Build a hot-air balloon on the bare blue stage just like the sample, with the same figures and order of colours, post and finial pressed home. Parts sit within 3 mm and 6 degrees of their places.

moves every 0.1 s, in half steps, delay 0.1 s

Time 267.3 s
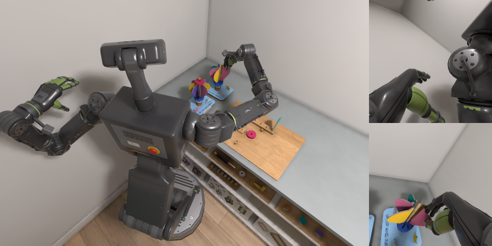C553 R557675488486599508488490599011t515534624i524560625m506559625r490541566l478539559e580649389 L379627384509571570460567437096t515512623i521394624m504394625r487393622l472396602e346677358

R534448457498492500500
R550476435498486500500
R562506419496480501500
R566520410496478503500
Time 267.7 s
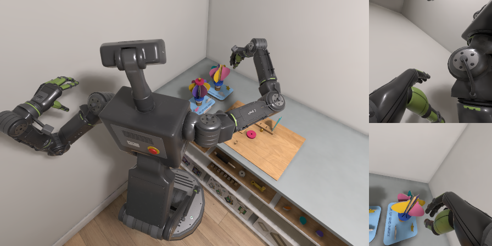C553 R565667478485599505479492598011t515534624i524560625m506559625r490541566l478539559e584646383 L379627384509571570460567438096t515512623i521394624m504394625r487393622l472396602e347677358

R564518410496478503500e528504427
R563518411496478501500e523502432
R563520411496478501500e518502439
R563520413494478503500e514496440
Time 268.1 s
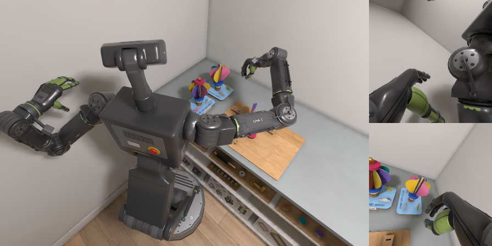C553 R579671458484599501464494593011t515534624i524560625m506559625r490541566l478539559e590647368 L379627384509571570460567438096t515512623i521394624m504394625r487393622l472396602e346677358

R565520412494478501500e511494446
R565518412494480501500
R563518413496480501500
R563520413496478501500
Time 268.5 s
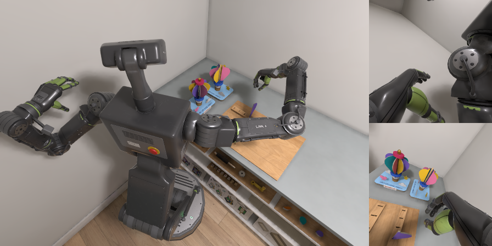C553 R594675439483598495450496586011t515534624i524560625m506559625r490541566l478539559e593647355 L379627384509571570460567438096t515512623i521394624m504394625r487393622l472396602e347677358

R563520413494478499500
R561518415494478499500
R561520415494478501500
R559522415496478501500
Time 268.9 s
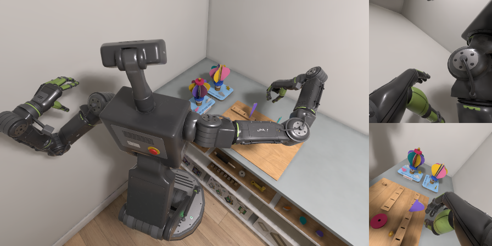C553 R608679419484598490436498577011t515534624i524560625m506559625r490541566l478539559e593646348 L379627383509571570460567438096t515512623i521394624m504394625r487393622l472396602e347677358

R556526422496480499500
R537542448496488499500
R517558477496494499500
R505558495
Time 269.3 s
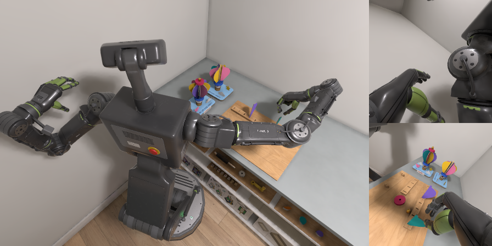C553 R618687405485598486428499569011t515534624i524560625m506559625r490541566l478539559e593646346 L379627383509571570460567438096t515512623i521394624m504394625r487393622l472396602e347677358

R500544502
R498522502
R498506502
hold
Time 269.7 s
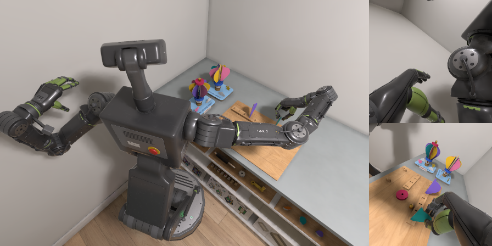C553 R618695404486598485427500569011t515534624i524560625m506559625r490541566l478539559e593649346 L379627384509571570460567438096t515512623i521394624m504394625r487393622l472396602e347677358

hold
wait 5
R497498505
hold
R497498505
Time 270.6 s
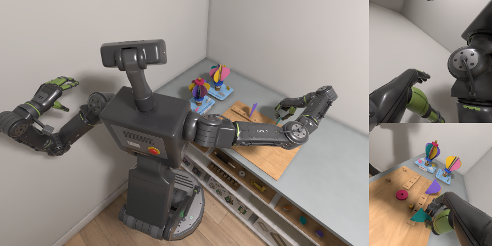C553 R618695405486598485428500569011t515534624i524560625m506559625r490541566l478539559e593649346 L379627383509571570460567438096t515512623i521394624m504394625r487393622l472396602e347677358

hold
hold
Rt500504500i500495500m501495500
hold
Rt500504500i500494500m500495500
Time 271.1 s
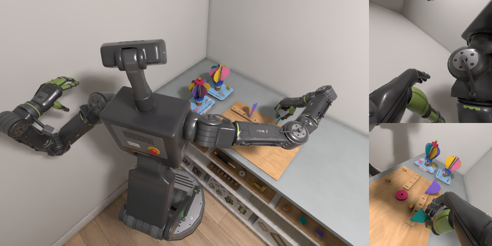C553 R618695405486598485428500569009t515535624i524559626m506558626r490541566l478539559e593649346 L379627383509571570460567438096t515512623i521394624m504394625r487393622l472396602e347677358

Rt500504500i500494500m500495500
R498494502t500504500
R498478500t501502499i499498499m500499499
R500458500i499500499r500500498l501500498
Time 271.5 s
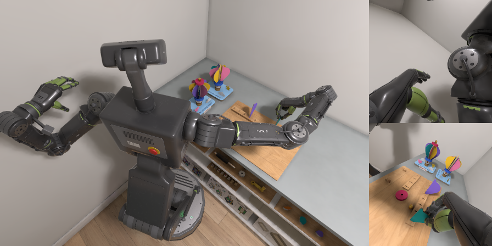C553 R618695405486598485427500569000t515538625i524553626m507553626r490541566l478539559e593649346 L379627383509571570460567438096t515512623i521394624m504394625r487393622l472396602e347677358

R498434502
R495418507500504500500t500503499r500500498e504470501
R483418521500516500500
R471428536502528500500
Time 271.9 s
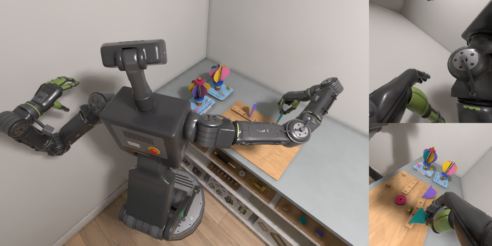C553 R618682405486598485428500570001t515538624i524554626m507554625r490541564l479539558e594645346 L379627383509571570460567438096t515512623i521394624m504394625r487393622l472396602e347677358

R464440545502534500500
R462450548502536500500
R462456548502536502500
R462460548504538501500
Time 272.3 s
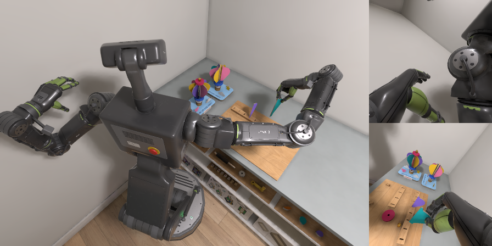C553 R611669414484598490446500584001t515538624i524554626m507554625r490541563l479539558e594642342 L379627383509571570460567438096t515512623i521394624m504394625r487393622l472396602e347677358

R460464550504538499500
R458468550502536500500
R457476554502536500500
R455484557504538499500
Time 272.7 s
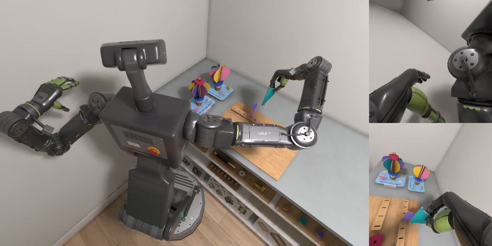C553 R602661424482598496471498596001t515538624i524554626m507554625r490541563l479539558e594640340 L379627383509571570460567438096t515512623i521394624m504394625r487393622l472396602e347677358

R453492557504538499500
R454496559502536500500
R454498559502536500500
R454498559502538498500
